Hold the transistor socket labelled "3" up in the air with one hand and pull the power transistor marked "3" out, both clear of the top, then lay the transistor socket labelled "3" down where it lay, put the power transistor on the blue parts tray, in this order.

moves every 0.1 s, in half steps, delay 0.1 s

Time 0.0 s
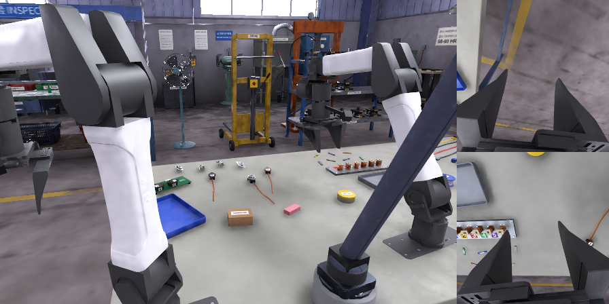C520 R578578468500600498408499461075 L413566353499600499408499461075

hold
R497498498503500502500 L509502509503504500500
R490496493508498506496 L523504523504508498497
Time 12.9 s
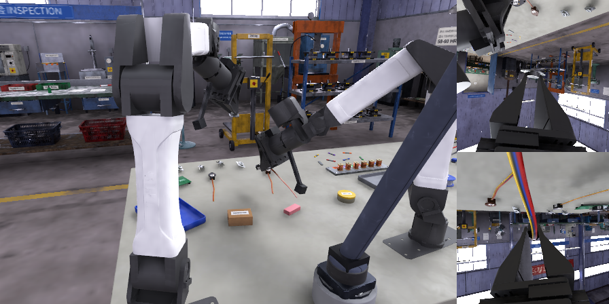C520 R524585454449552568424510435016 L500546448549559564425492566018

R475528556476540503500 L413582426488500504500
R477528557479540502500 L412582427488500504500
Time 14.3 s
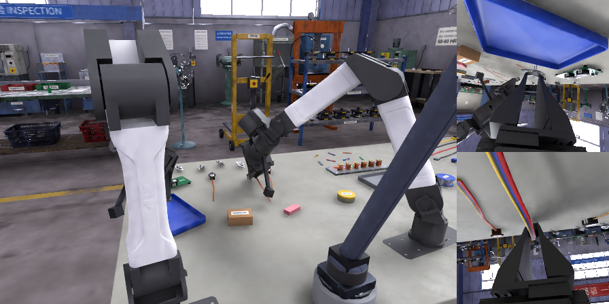C520 R517599468471566569407498463016 L460591416544573552424500565018

hold
hold
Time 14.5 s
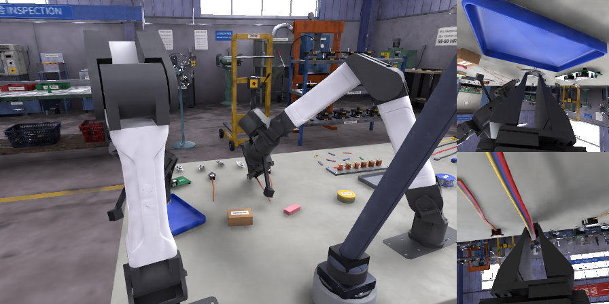C520 R517599468471566569407498463016 L460592415544573552424500565018

R500510503498502499510
hold
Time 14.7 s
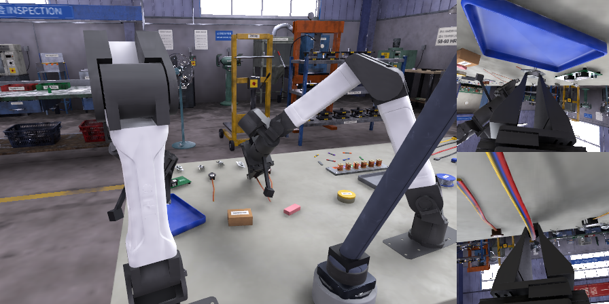C520 R517599468471566569407498463016 L460592415544573552424500565018

hold
L501508498
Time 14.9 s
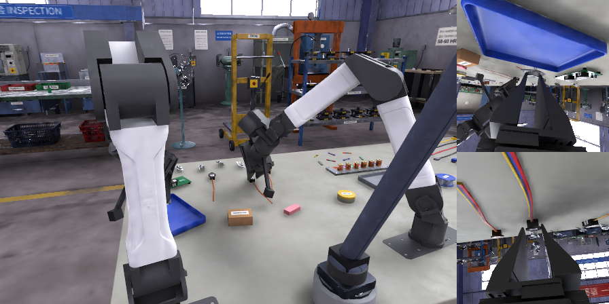C520 R517600468471567569407498463026 L460592415544573552424500565018

R500504503500502500516
R500498503500500500500
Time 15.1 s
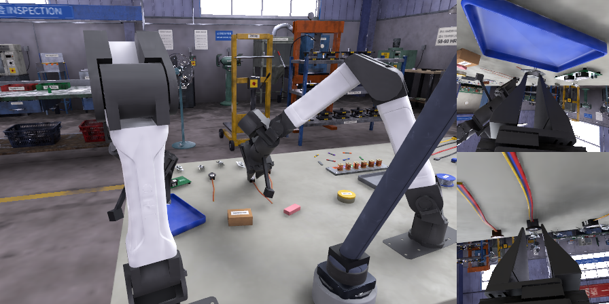C520 R517600468471567569407498463037 L460592415544573552424500565018

R500490503500500500503 L501508498
R501478498 L501514498
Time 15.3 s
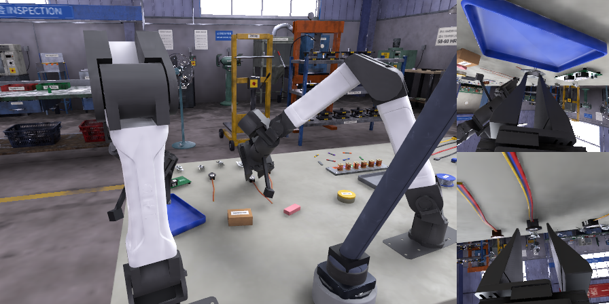C520 R517600468471567569407498463045 L460592415544573552424500565018

R501464496502500501505 L501520498
R505438493 L501528498
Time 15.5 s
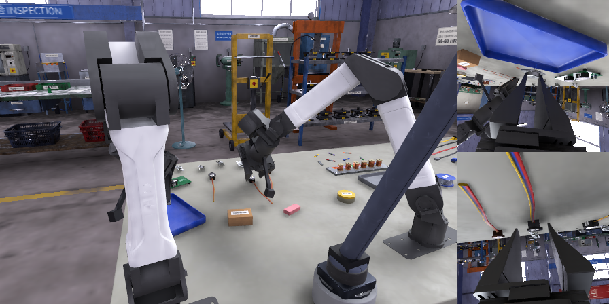C520 R518600468472567568407499462050 L460593415544573552424500565018

R508412489504500505504 L501534498
R518388478 L501536498
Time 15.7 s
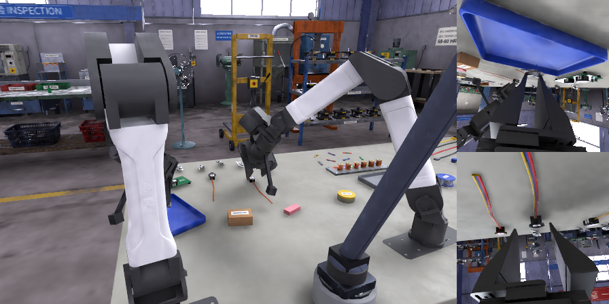C520 R519596467472568568407500462054 L460595415544574552424500565018

R528378468 L501538498
R532396469 L502534497498502499500
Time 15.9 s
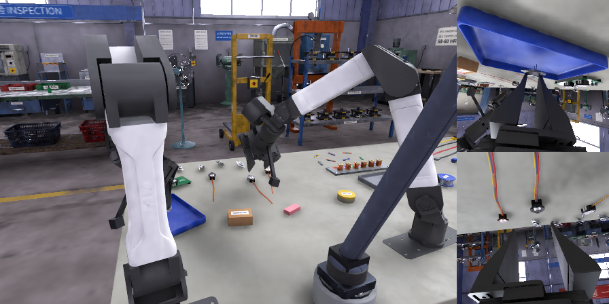C520 R521588465471567568407499462054 L460598415544574552424500565018

R527422475 L502530494
R518454486502502501500 L502520494497500498500
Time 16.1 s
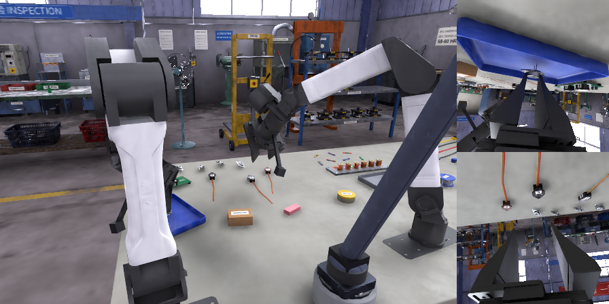C520 R524580462471567568408498462054 L460600415544574551424500565018

R507472493502502501503
hold
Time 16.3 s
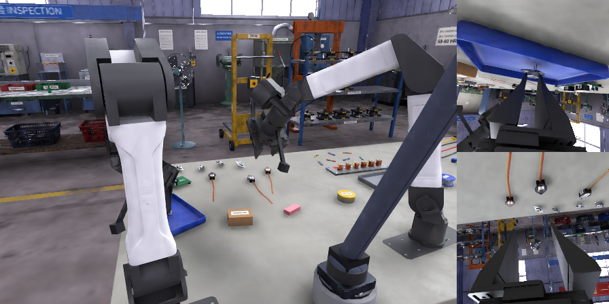C520 R525578461471567568407499462054 L460600415544573552424500565018

hold
R497478500
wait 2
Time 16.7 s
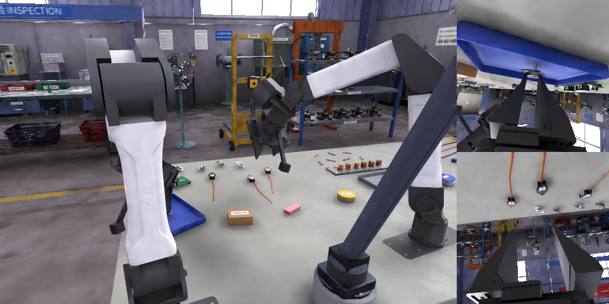C520 R526578461472568568407499462057 L460600415544573552424500565018

hold
L502516494496500499510
hold
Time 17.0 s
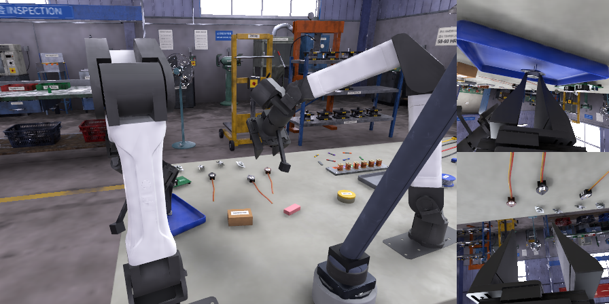C520 R526578461472568568407499462057 L460600415544573552424500565018

hold
L500514493
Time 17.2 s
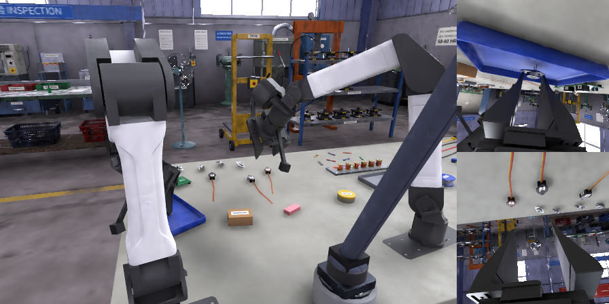C520 R526578461472568568407499462057 L460600415544574551424500565028

L499510494498500499514
L500502497
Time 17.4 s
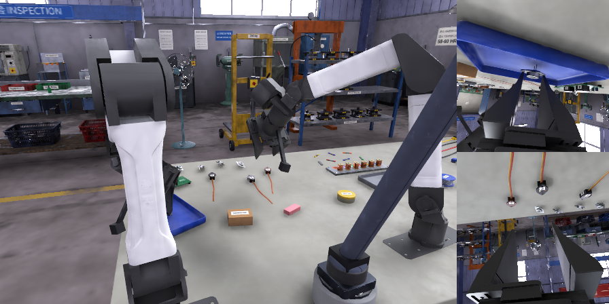C520 R526578461472568568407499462057 L460600415544573552424500565039

L501492498500500500500
L501482498
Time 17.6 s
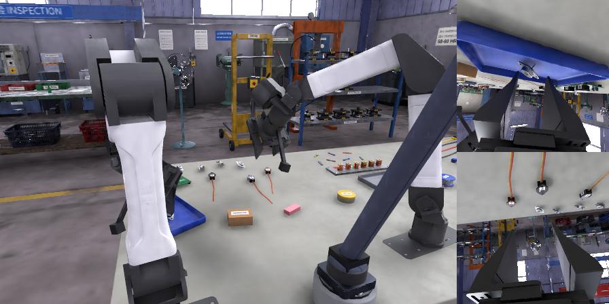C520 R526578461472568568407499462057 L460600415544573551424500565042

L497462500500500500507
L495438504
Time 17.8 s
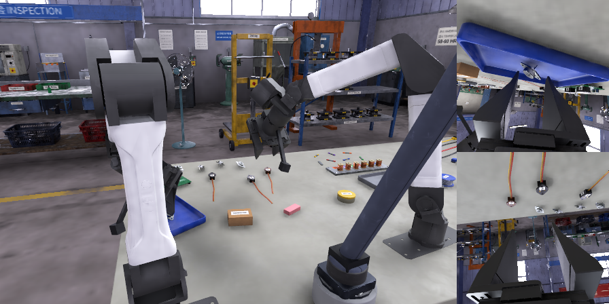C520 R526578461472568568407499462057 L460600414545574550424502565049

L497414508504500501505
L497398508
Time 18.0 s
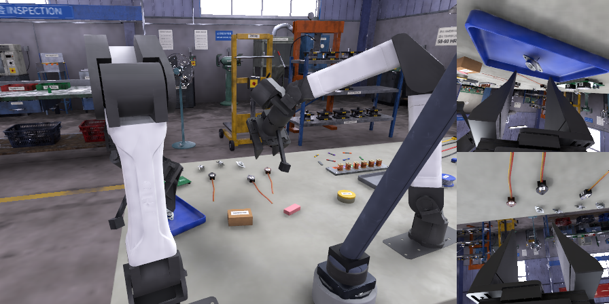C520 R526578461472568568407499462057 L460595414545574550424502565054

L498400506
L499416504
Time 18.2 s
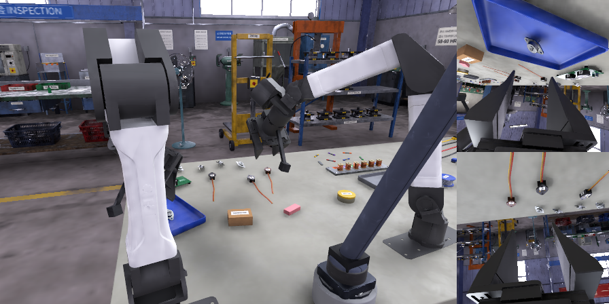C520 R526578461472568568407499462057 L460588415545574550424502565054

L499442502
L500464500
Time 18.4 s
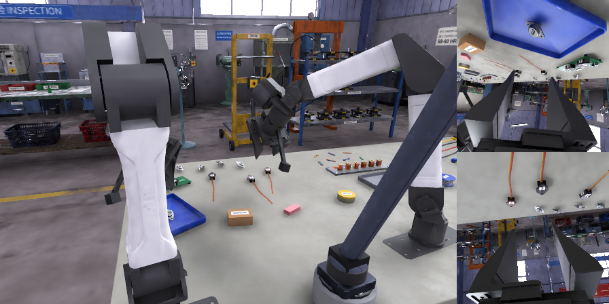C520 R526578461472568568407499462057 L460582415545574551424501565054

L500478500503500500503
L499484502
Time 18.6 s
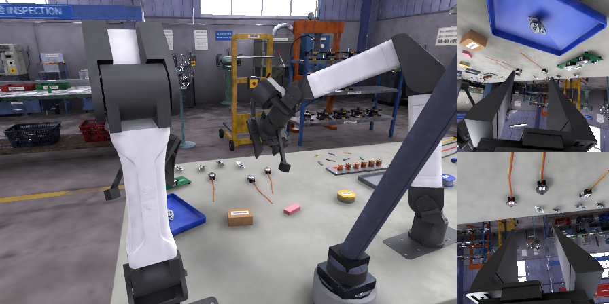C520 R526578461472568568407499462057 L460580415545574550424502565054

hold
hold
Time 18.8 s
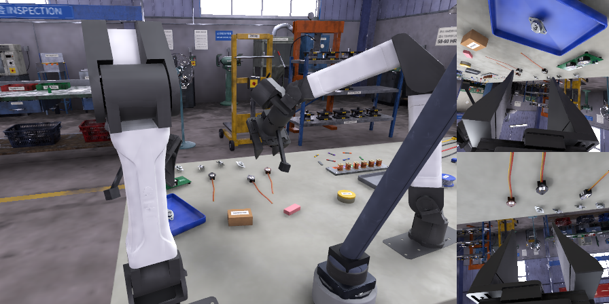C520 R526578461472568568407499462057 L460580415545574550424502565057

hold
hold
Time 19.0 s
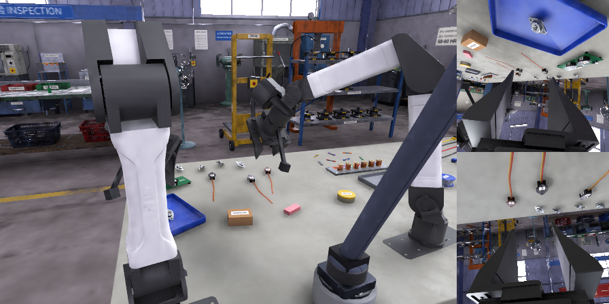C520 R526578461472568568407499462057 L460580415545574550424502565057

hold
hold
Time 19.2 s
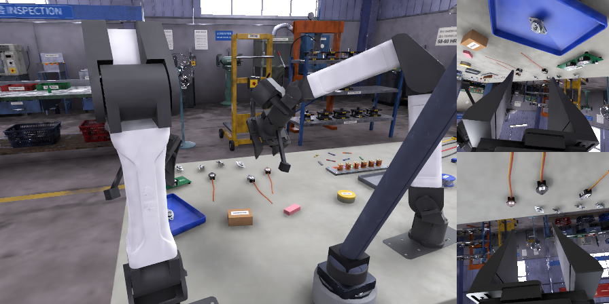C520 R526578461472567568407499462057 L460580415545574550424502565057

hold
hold
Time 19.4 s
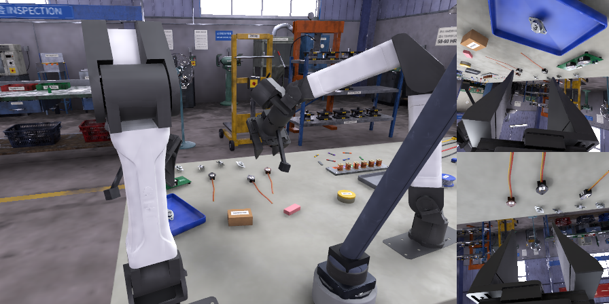C520 R526578461472567568407499462057 L460580415545574550424502565057

done
